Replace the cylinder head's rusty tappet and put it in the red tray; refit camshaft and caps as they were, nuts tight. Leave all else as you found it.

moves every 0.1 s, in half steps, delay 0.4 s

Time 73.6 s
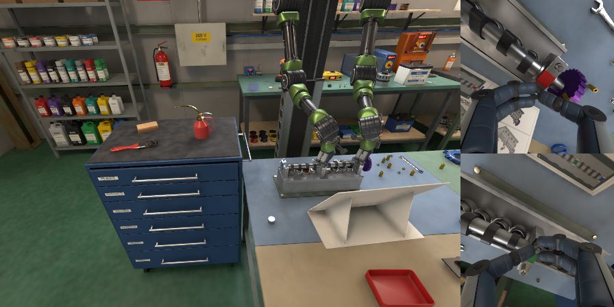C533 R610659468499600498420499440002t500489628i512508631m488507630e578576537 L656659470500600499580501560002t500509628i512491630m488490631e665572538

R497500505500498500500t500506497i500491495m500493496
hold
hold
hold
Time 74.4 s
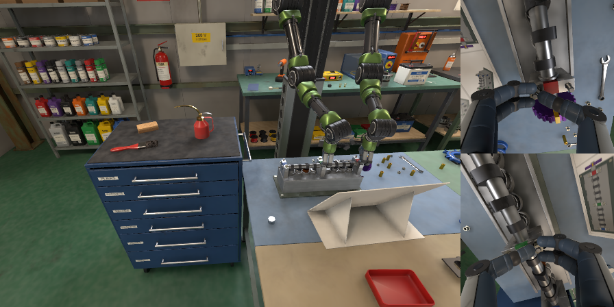C533 R609659468501600500477500403002t500489628i512508631m488507630e583570528 L656659471500600500524500597002t500509628i512491630m488490631e667569532

R502496501498634499500t500496500i500504499m500503499 L503496499500632500500t500504500i500496500m500495500
R501496498498646499500t500495500i500507499m500506499 L503496499500644500500t500504500i500495500m500494500
R503496499498650499500t500496501i500507499m500507499 L500496500501646498500t500505500i500495500m500496500
R502496496499650497500t500498501i500505499m500505500 L502496501498646499500t500503500i500497500
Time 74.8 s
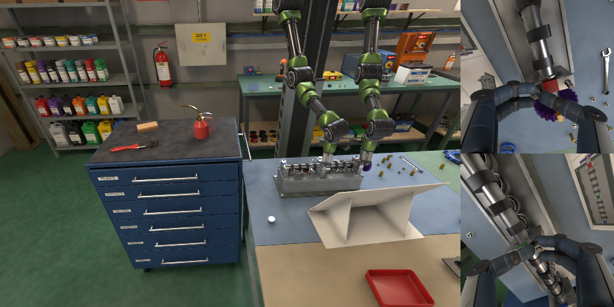C533 R609659468500600500460500408004t500488628i512509632m488509631e582571529 L656659471500600500540500592004t500511629i512490631m488490631e667569533

R502496496499650497500i500501500 L501498498498646499500
R502498496497648496500t500503501i500495500m500496501 L501500498498646499500t500496501i500505500m500505500
R502498496496642498500t500504500i500495500 L499500497498638499500
R503500495496634498500t500504500i500495500m500495500 L499502497498630499500i500505500m500505500
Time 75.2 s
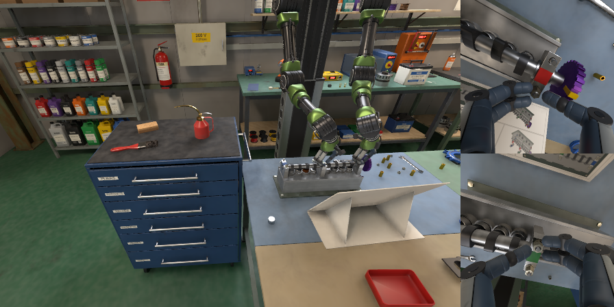C533 R610659468498600500405499468015t500483628i512516631m488515630e576578542 L656659470499600501595501531015t500516629i512484631m488485631e665574541

R505498496495600497500t500499500i500495500m500495500 L498502499496598500500t500495500m500505500
R503498499t500499500i500495500m500495500 L498504499t500495500i500500499m500505500
R502498501496516498500i500495500m500499499 L499502502497516501500t500495500m500500499
R501498498498498499500i500495500 L500500500499496502500t500499499i500501499m500501499
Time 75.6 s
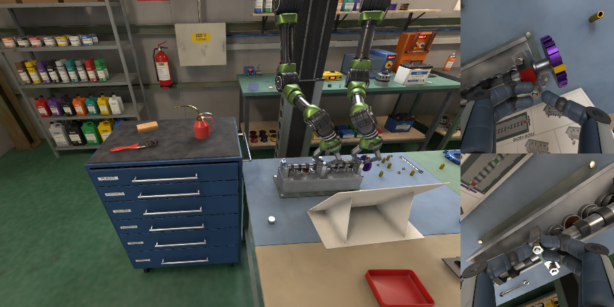C533 R609659467498600502414498550010t500485629i512513630m488513631e574583556 L656659469500600502586501449009t500514630i512487631m488488631e668581556

R504498497500468500500i500500499m500499499 L502500501499466502500t500497497i500505498m500503498
R504496500500430500500t500504498i500498498m500495498 L503498504499428502500t500494495i500508497m500507497
R504496502500394500500t500508496i500496497m500492497 L504498505500392500500t500492494m500508496
R504496502499370497500t500509494i500493496m500492496 L504496505500370500500t500493495
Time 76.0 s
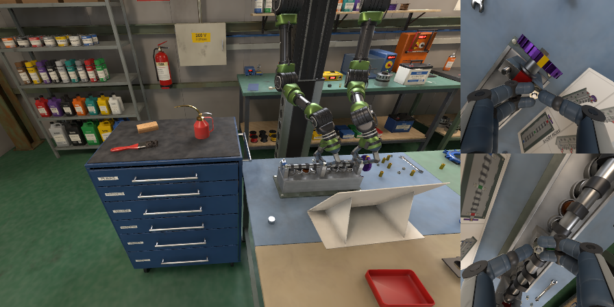C533 R609659467500600500434500575007t500485629i512508631m488510631e573584561 L656659469501600500565500424004t500510630i512487630m488490631e671583562

R504496505499360497500t500507496 L503498506501360498500i500507497
R503494506499354497500i500493496m500493496 L501498507501356498500
R502494508501354498500 L501498507501356498500t500493496
R502496508503354499500 L501498507500356500500
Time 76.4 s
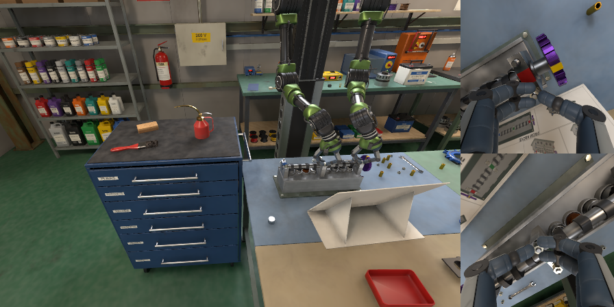C533 R610659467499600500409499542003t500488628i512508630m488508630e574584557 L657659469499600500591501459002t500509628i512489630m488492630e669582558

R500496509503354499500 L499498506502356501500
R498496508503354499500 L497498505502354501500
R498498508503374499500t500504498i500496498m500495498 L497500505502374501500t500495498i500504498m500504498
Rt500501500i500499500m500499500 L498500504503420499500t500499500i500501500m500501500
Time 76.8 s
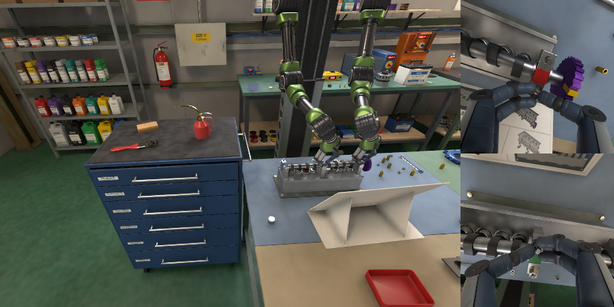C533 R610659468499600499409499459002t500489627i512507630m488508630e576579544 L657659470500600499591500541001t500509628i512489630m488492630e665576544

R499496506502488501500t500499500i500501500m500501500 L501498503502486501500t500501500i500499500m500499500
R500496504500558500500t500497500i500503500m500503500 L502496501500556500500t500502499i500497500m500497500
R499494502500608500500t500496500i500504500m500504500 L503496499499608502500t500503499i500496500m500496500
R500494500500638500500t500496500 L501496498500636500500t500505500i500495500m500493500
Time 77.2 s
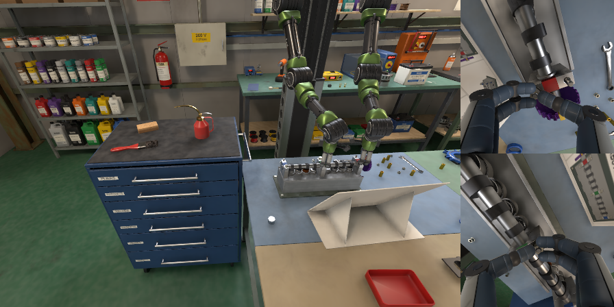C533 R609659468500600499467500406002t500489627i512507630m488508630e581572531 L656659471500600499534501594002t500509629i512489630m488492630e667570534

R501494498500648500500t500499500i500503500 L500496500500644500500t500506500i500495500
R503498499499650497500i500502499 L500496500499646497500t500505501i500498500
R503498499499650497500i500504500m500503500 L502498501498646499500t500502501
R501498498499650497500t500499501 L501498498498648499500
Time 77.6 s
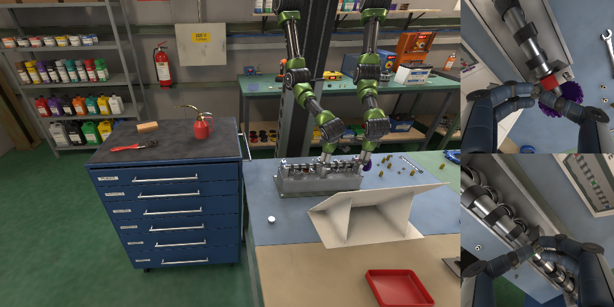C533 R610659468500600500439500421008t500486628i512511631m488512631e580573533 L657659470499600500562501578008t500512628i512486630m488489630e666571535

R502498496499646497500t500502502i500496501m500495500 L501500498498644499500t500496500i500505500m500505500
R502500496496638498500i500495500m500495500 L499500497498636499500t500495500
R505500496496626498500t500503501m500495500 L499502497498624499500t500495500
R504500497495588497500t500499501i500495500 L498502499497584501500t500495500i500505500m500505500
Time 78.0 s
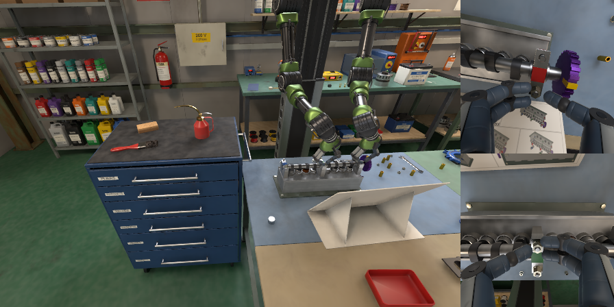C533 R609659467499600501400499496012t500485627i512514630m488514631e575580547 L656658470499600500600501503017t500518629i512483630m488484630e665577546

R503498499495544497500t500498500i500495500m500499500 L498504499t500495500i500499500m500505500
R503500499496510498500i500495500 L498502499497508501500t500495500i500499500m500499500
R504498497498492499500t500503499i500499499m500498499 L500500500497490501500t500499499i500501499m500501499
R505498498500458500500t500507496i500498497m500495497 L502498501499456502500t500497497i500506498m500503498
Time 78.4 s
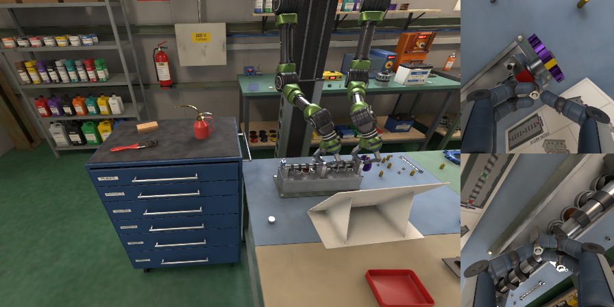C533 R609659467499600502427498568007t500486630i512510631m488512631e574584558 L656659469501600502572501431008t500513629i512487630m488489630e669582559

R506498501500420500500t500511495i500495496m500492496 L503498504499418502500t500494495i500509497m500507497
R505496503500386500500t500509495i500494496m500491496 L504498505500384500500i500507497
R504496505499368497500 L504498505500366500500t500493496i500507497m500506497
R502496505499358497500i500496498m500491495 L503498506501358498500t500493495i500507496
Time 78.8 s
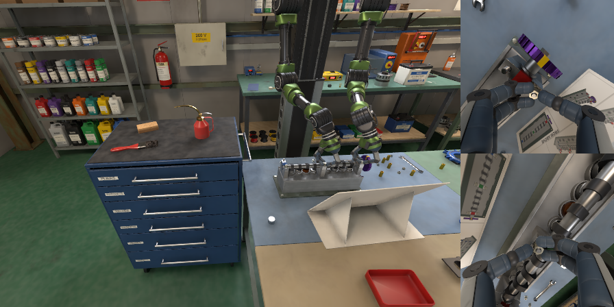C533 R609659467500600500432500573006t500486629i512507631m488512631e573584561 L656659469500600500568500426004t500510629i512487630m488490631e671583562

R501496507501354498500 L502498508501356498500t500492495i500508496m500506496
R501496507501354498500 L501498507501354498500
R500498509503356499500 L501498507503354499500t500493496
R499498506503356499500 L499498506502354501500
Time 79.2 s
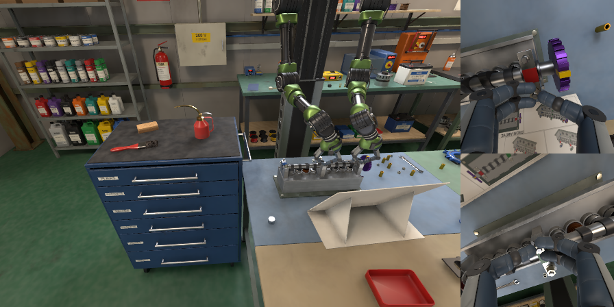C533 R610659467499600500401499516001t500490627i512506629m488510631e574583554 L657659470499600500599501484002t500509628i512489630m488491630e667580553

R497500505503356499500 L496500503502354501500
R495500504503384499500 L496500503503384499500
R498500504503432499500 L497500501503430499500
L499500502
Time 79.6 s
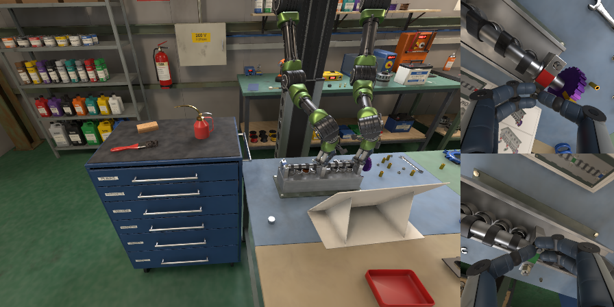C533 R610659468500600499424499435001t500490627i512506629m488510631e577577539 L657659471500600499576501565001t500509628i512489630m488492630e665573539

R498500504502494501500t500505498i500496499
Rt500506497i500496498
Li500507497m500505498
R498500504500504500500t500503499i500498500m500496498 L499500502499502502500t500496498i500503499m500503499
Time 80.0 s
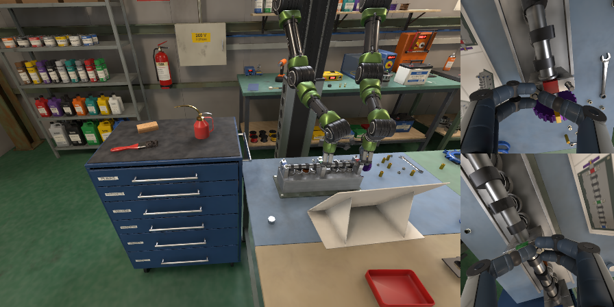C533 R610659468500600500475500403001t500490627i512506629m488510631e582570529 L656659471500600500525500597002t500509628i512490630m488492629e667569532

R500500504500508500500t500500499i500500501m500501500 L501498503500506500500t500501500i500500501m500499500
R500498504498538499500t500498500i500502500m500502500 L502498501500538500500t500502500i500498500m500498500
R501496503498582499500t500497500i500503500m500503500 L503496499500582500500t500503500i500497500m500497500
R500494500500622500500t500496500i500504499m500504500 L503496499500622500500t500504500i500496500m500496500
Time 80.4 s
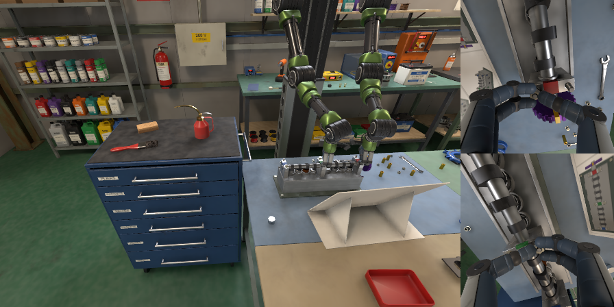C533 R610659468500600500477500403001t500490627i512506629m488510631e583570528 L656659471500600500524500597002t500509628i512490630m488492630e667569532

R500494500500640500500t500496500i500505500m500504500 L502494501500640500500i500496500m500496500
R498496499500646500500t500498500 L502494501498644499500t500503500
R501498498498648499500t500501500 L500496500498646499500i500499500m500497500
R502498496499648497500t500500501i500504501 L500498500498646499500
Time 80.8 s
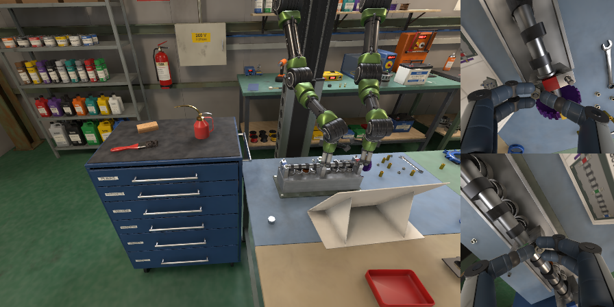C533 R610659468500600500450500413005t500487628i512507629m488513631e581572531 L656659470500600500550500586007t500513629i512488630m488490630e666569533

R502498496497648496500t500498502i500501501m500498499 L501498498498646499500t500500501m500500501
R502498496496644498500i500496501m500494500 L499500497498642499500t500496501i500504501m500504501
R502500496496636498500i500496501 L499502497498634499500
R502500496496614498500i500495500m500495500 L499504497496614498500t500495500i500505500m500505500
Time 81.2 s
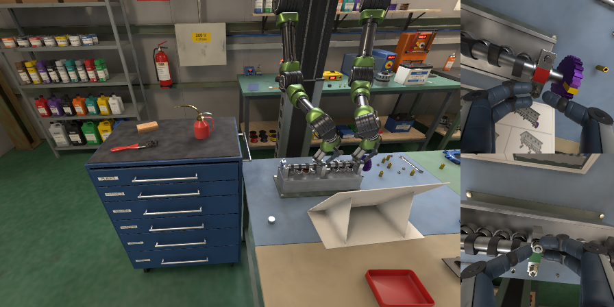C533 R609659468498600501402499481011t500485628i512512629m488516631e576579544 L656658470499600500598501518014t500516629i512485630m488486630e665576544

R501500498496572498500i500495500m500494499 L498504499496570500500t500495500i500500499m500505500
R501498498496530498500i500495500m500499499 L497502501497528501500t500495500m500501500
R502498496497502501500t500502499i500500499m500498498 L500500500499502502500t500499500i500501500
R504498497497482501500t500505498i500499498m500495497 L502500501499482502500t500497497i500505498m500503498
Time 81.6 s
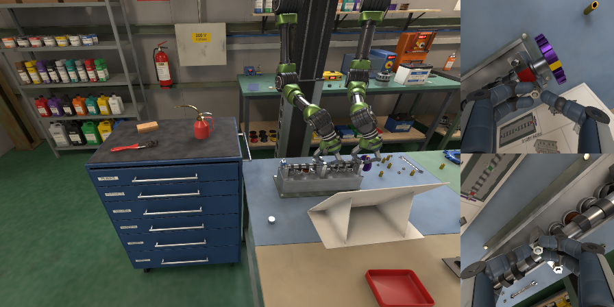C533 R609659467499600502420499560010t500483629i512510631m488512631e574584557 L656659469500600502580501439008t500513630i512487631m488489631e669582558

R504496500499444502500t500508495i500497496m500492495 L504500502499444502500t500494494i500508497m500506496
R504496500500408500500t500508495i500495496m500491495 L503498504500406500500t500494496i500507497m500506497
R504496500500378500500t500507496i500494497m500491495 L504496505500378500500
R505494503499362497500m500492496 L503496506500364500500
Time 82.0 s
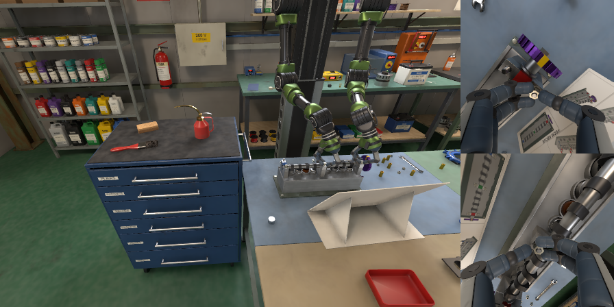C533 R609659467500600500434500575008t500484629i512507630m488512632e573584561 L656659469500600500566500425004t500510630i512487631m488490631e671583562

R504494505499354497500t500505498 L503498506500358500500t500493496i500507497m500506497
R503494506499352497500 L502498508501354498500t500492495
R502496508501352498500i500493497 L501498507501354498500
R502496508503354499500t500506497m500492495 L501498507503354499500m500506497
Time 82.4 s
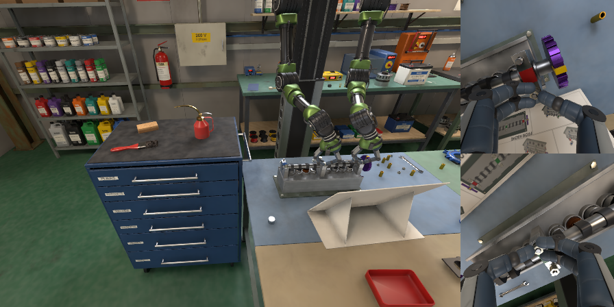C533 R609659467499600501405498531003t500488627i512507629m488510631e574583556 L657659470499600500595501470002t500509629i512489630m488492630e668581556

R502496508503354499500 L499498506502354501500i500507497
R500498509503360499500t500505498i500495497m500493496 L497498505502360501500t500493496i500506497m500505497
R500498509503400499500t500502499i500498499m500497499 L498498504502400501500t500497498i500502499m500502499
R501496507503456499500t500499500i500501500m500501500 L501498503502456501500t500501500i500499500m500499500
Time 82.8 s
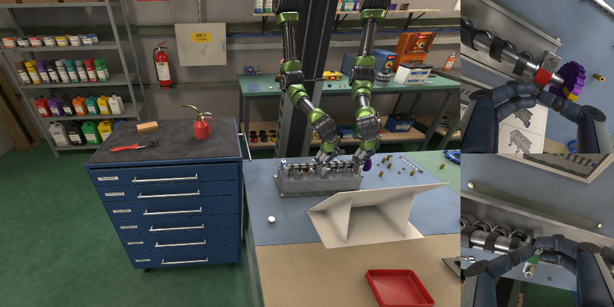C533 R610659468499600499415498447003t500488627i512506630m488510631e576578542 L657659470500600499585501552002t500509629i512489630m488492630e665575542

R502496505503532499500t500498500i500502500m500502500 L502496501500532500500t500502500i500498500m500498500
R501494503500592500500t500496500i500503500m500503500 L503494499500590500500t500503500i500496500m500496500
R500494500500630500500t500496500i500503499m500503499 L503494499500628500500t500504500i500496500m500495500
R500494500501642498500t500498500i500503500 L501496498500642500500t500505500i500495500m500494500
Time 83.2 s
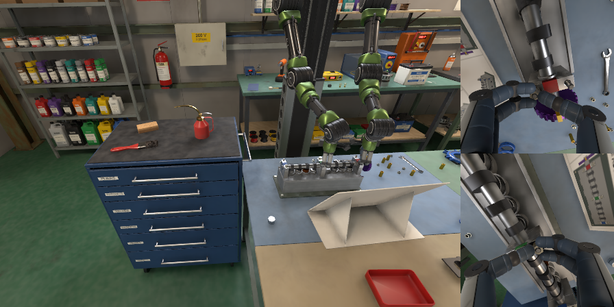C533 R609659468500600499471499404003t500488627i512507630m488511631e582571530 L656659471500600500529500596002t500510629i512489630m488492630e667570533

R500496500501646498500t500501500i500503500 L500498500500646500500t500505500i500498500
R503498499499648497500i500504500m500502500 L500498500499646497500t500503500
R501498498498648499500t500500501i500505500 L501498498499646497500
R502498496496648498500t500500502i500497501m500496500 L501498498498646499500t500497500i500503500m500503500
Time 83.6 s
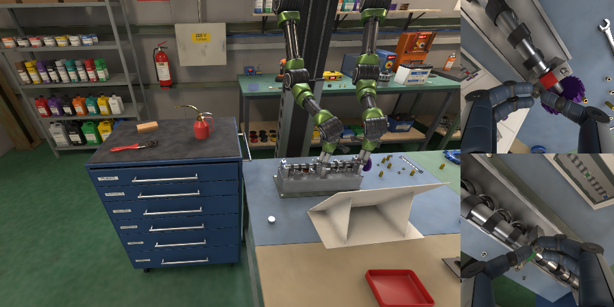C533 R610659468499600499428499430010t500484627i512510630m488514631e579575535 L657658470499600500572501570010t500514629i512485630m488488630e665571536

R502500496496640498500t500503502m500495500 L499500497498640499500t500496500i500505500m500504500
R502500496496632498500m500494499 L498502499497632501500t500496500
R504500497496602498500t500504501i500495500m500494500 L498504499496602500500t500496500i500505500m500504500
R501500498t500499500i500494500m500500499 Lt500496500i500499500m500504500
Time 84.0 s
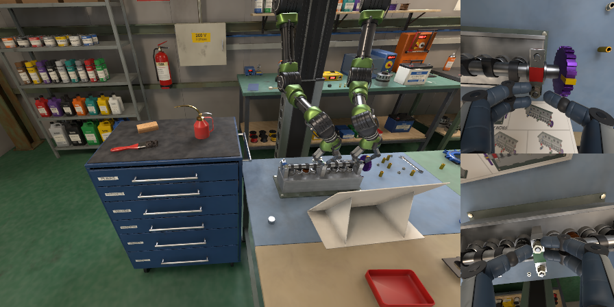C533 R609659467499600501400498510013t500485628i512514630m488516631e575581549 L657658470500600501600500490016t500517629i512484630m488485630e666578548

R500500500496518498500t500502499i500498499m500498499 L500502500497518501500t500496500m500504500
R501500498498498499500t500505496i500497497m500496497 L500500500499498502500t500496500m500499500
R503498499500472500500t500508495i500496496m500494497 L502500501499470502500t500501500i500501500m500501500
R504498500499434502500m500493496 L503498504499432502500t500498498i500504499m500502499
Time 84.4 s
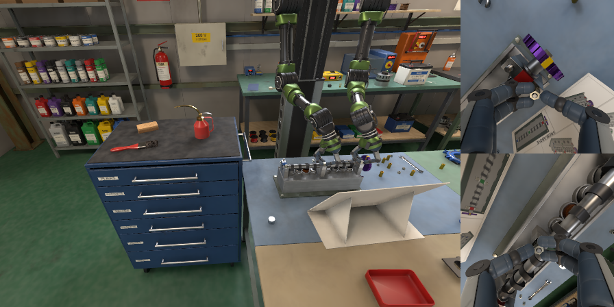C533 R610659467500600501432499573004t500488630i512508631m488511631e574584560 L656659469500600501568500427007t500512629i512488631m488489630e670583561

R504496502499396502500t500507496i500495497m500492496 L503498504500396500500t500496497i500506498m500505498
R503496504498372499500 L504496505501374498500t500494496m500506497
R503496504499360497500t500507496m500492496 L503496506501362498500
R503496506499354497500 L503496506501356498500t500494496i500505498m500506497
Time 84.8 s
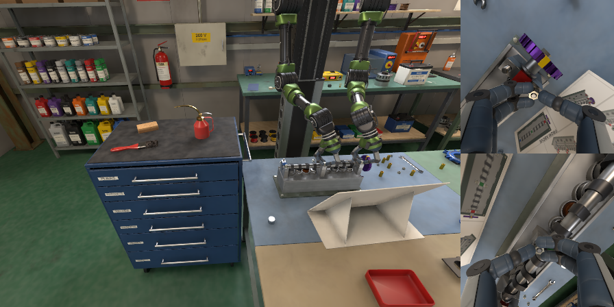C533 R610659467500600501429499570002t500490628i512506630m488511630e573584560 L656659469500600500572500430005t500510629i512487630m488489631e671583562

R501496507501352498500 L501496507500354500500t500493496i500506497m500506497
R500496509501354498500 L501496507502354501500
R500496509503354499500 L499498506502356501500i500507497m500506497
R499498506503354499500 L498498504502356501500t500493496
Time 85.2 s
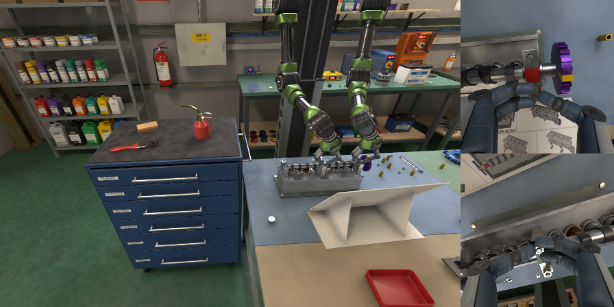C533 R610659467499600500400499504001t500490628i512506629m488510630e574582552 L657659470500600500600500497002t500509628i512489630m488491630e666579551

R497500505503368499500 L496500503503368499500
R498500504503412499500 L499500502503410499500
R498500504 L499498502
Rt500506497i500496498
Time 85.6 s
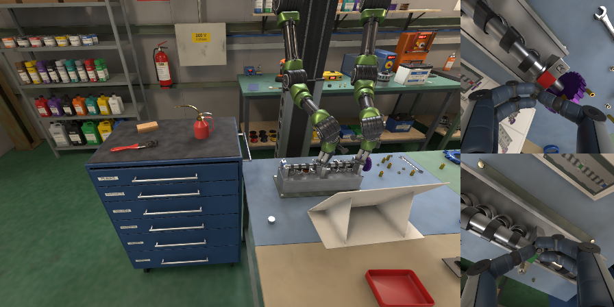C533 R610659468500600499433499426001t500490628i512506629m488510630e578576537 L657659471500600499567501574002t500509628i512489630m488492630e665572538

Rt500507497i500495498
Rt500507496
Rt500505497i500497498m500495497 Lt500495497i500504498m500504498
R500498504500506500500t500501499i500499499m500499499 L501498503499504502500t500499500i500501500m500501500
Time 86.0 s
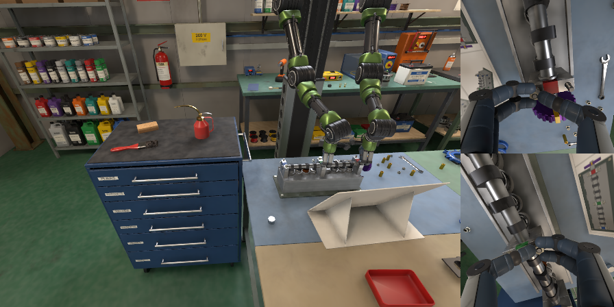C533 R610659468500600500476500403001t500490628i512506629m488510630e583570528 L656659471501600500524500597002t500509628i512489630m488492630e667569532

R500498504500522500500t500499500i500501500m500501500 L502498501500522500500t500501500i500499500m500499500
R499496502500564500500t500497500i500502500m500502500 L504496502500564500500t500502500i500497500m500497500
R500494500500606500500t500496500i500503500m500503500 L504494500500606500500t500503500i500496500m500496500
R500494500498636499500t500495500i500507500m500505500 L503494499500634500500t500505499i500495500m500494500
R500494500498646499500t500495500i500509500m500504500 L501494498500644500500t500505500i500495500m500494500
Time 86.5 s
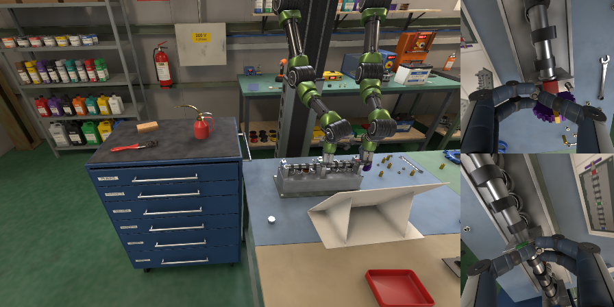C533 R610659468500600500476500403002t500489628i512506630m488510630e583570528 L656659471500600500524500597002t500510629i512489630m488492630e667569532

R500496500499648497500t500496501i500509501 L499498502499646497500i500497500
R501496498499648497500t500499501i500504501 L500498500498646499500t500502501i500500501
R502498496499648497500i500501501 L500498500498646499500m500499501
R504498497498646499500t500504500i500496500m500495500 L499498497498644499500t500496501i500505501m500504501
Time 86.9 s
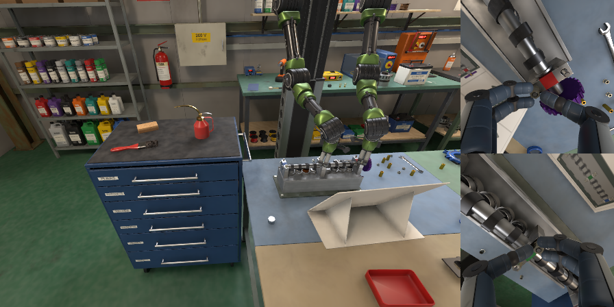C533 R610659468499600500440499420007t500486628i512509630m488513630e579575535 L657659470499600500560501580008t500513629i512486630m488489630e665571536

R504500497496638498500t500505500i500495500 L499502497498638499500i500505500
R504500497496628498500t500505500i500495500 L499504497498626499500t500495500i500506500m500505500
R504500497495590497500t500505500i500495500m500495500 L498504499496588500500t500495500i500501500m500505500
R501500498496546498500t500499500i500495500m500498500 L497502501t500495500i500500499m500505500
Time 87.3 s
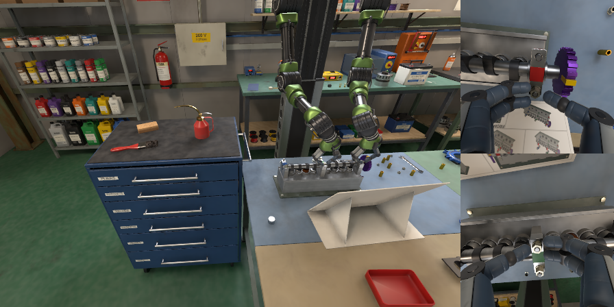C533 R609659467499600501400499505017t500482629i512517631m488516630e574582550 L657658470499600501600501495016t500517629i512483631m488484630e666578549

R501498498496510500500t500499500i500495500m500500499 L499502502497510501500t500495500m500501500
R502498496497492501500t500501500i500499500m500498499 L500502500499492502500t500499499i500502499m500501499
R504498497500460500500t500506497i500498498m500495497 L502500501500460500500t500496497i500505498m500503498
R504498500500422500500t500509495i500495496m500492496 L503498504500422500500t500493495i500508497m500507497
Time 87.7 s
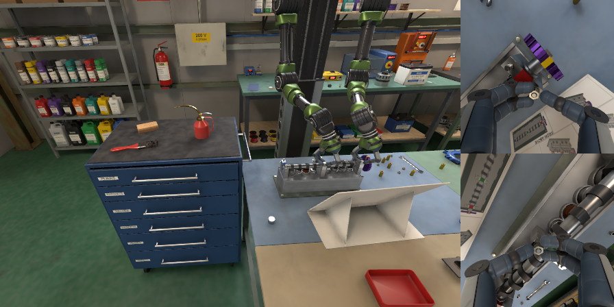C533 R609659467500600502427499568008t500487629i512512631m488512631e574584560 L656659469500600502573501432008t500513630i512487631m488488631e670583561

R504496502500386500500t500510494i500493495m500490495 L504498505500388500500t500491494i500508496m500508496
R504496505498366499500t500508495 L504498505500368500500i500507497
R503496506499358497500i500495497 L503498506500358500500
R503496506499354497500 L503498506500354500500
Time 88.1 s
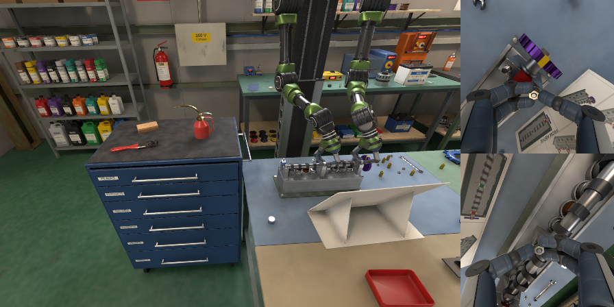C533 R610659467500600500430500572006t500488629i512510631m488513631e573584560 L656659469500600500570500429004t500509629i512487630m488490631e670583562

R501496507501354498500i500497499 L502498508501354498500
R500496509501354498500 L501498507503354499500
R498496508503354499500 L499498506503354499500
R497498505503354499500 L497498505502354501500
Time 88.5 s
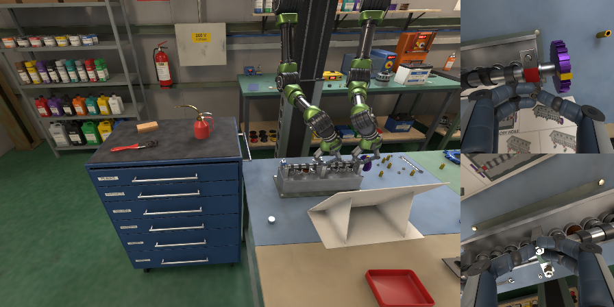C533 R610659467499600500400499508003t500490628i512507629m488512631e574582551 L657659470499600500600501492001t500508629i512488630m488492630e666579550

R497498505503382499500t500504498i500499500m500495498 L498498504503382499500t500496498i500504499m500503499
Rt500501500i500499500m500500501 Lt500499500i500500501m500500501
R500496504502504501500t500498500i500502500m500502500 L502498501503502499500t500501500i500499500m500498500
R499496502500572500500t500497500i500503500m500503500 L503496499500568500500t500503500i500497500m500497500
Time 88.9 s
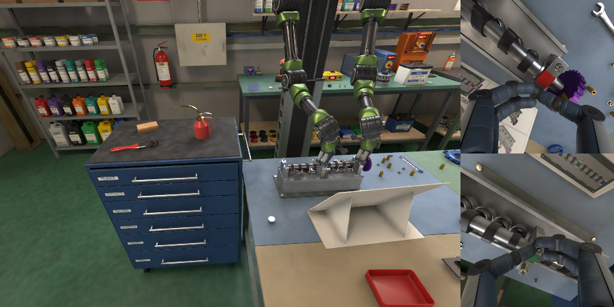C533 R610659468500600499430499429003t500490628i512507629m488512631e578575536 L657659471500600499570501571001t500508629i512489630m488492630e665572537

R500494500500618500500t500496499i500504499m500504499 L503496499499616502500t500504499i500495500m500496500
R500494500501640498500t500496500i500504500 L503496499500638500500t500506499i500494500m500494500
R501494498501648498500m500502500 L501496498500646500500t500506499m500495500
R503496499499650497500t500498500i500502500 L500496500498646499500t500504500i500499500m500496500
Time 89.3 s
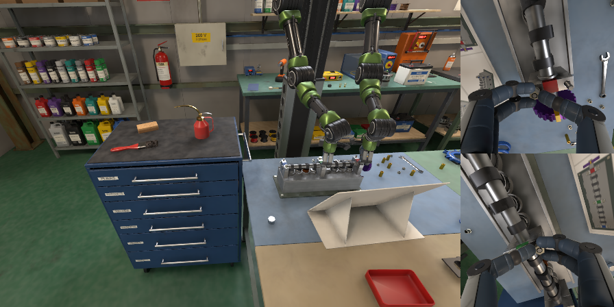C533 R610659468500600500471500404004t500489629i512508630m488513632e582571529 L656659471500600500530500595003t500510630i512488630m488492630e667569532

R504498497498650499500t500499500i500503500 L500498500498646499500i500501500
R504498497496650498500i500503501 L501498498498646499500t500500501
R504498497497644496500t500504501i500497501m500494499 L499500497498642499500t500496500i500505500m500505500
R502498496497638496500 L499502497498634499500t500496500m500505500
